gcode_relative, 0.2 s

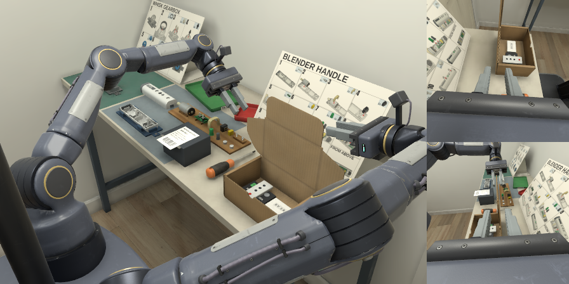R 630 -125 283, 1 97 -26, 100 -1 0, 26. L 631 203 200, -1 -82 -57, -100 1 0, 26. Base. Camera -49 -554 766, 50 66 -56, 78 -62 -3

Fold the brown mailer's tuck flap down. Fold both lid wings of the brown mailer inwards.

T1 G91 G1 X0.3 Y7.2 Z-2.1
T2 G91 G1 X0.3 Y-8.8 Z-6.4 A-0.1 B0.1 C0.3 S25.7
